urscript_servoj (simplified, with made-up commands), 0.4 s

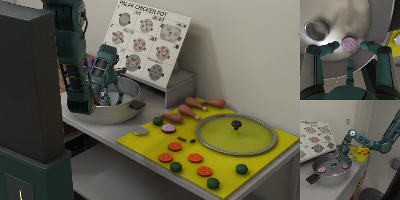R joints -16 9 106 15 -82 155, 442 131 72, -6 -6 -100, -72 -69 8, 62, tips 0 -40 152, 34 19 152, -34 20 153. Torso joints 781. Base. Camera -947 -932 978, 76 47 -46, 53 -85 1
servoj([-0.2857, 0.1498, 1.8419, 0.2699, -1.4375, 2.7051])
rq_move(148)
set_thumb([0.000, -0.040, 0.152])
set_index([0.034, 0.019, 0.152])
set_middle([-0.034, 0.020, 0.153])
set_torso([0.781])
set_base([0.000, 0.000, 0.0000])

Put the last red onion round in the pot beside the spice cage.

servoj([-0.0494, 0.1661, 1.9680, 0.3757, -1.5976, 2.5961])
rq_move(138)
set_thumb([0.000, -0.043, 0.152])
set_index([0.036, 0.021, 0.152])
set_middle([-0.037, 0.022, 0.153])
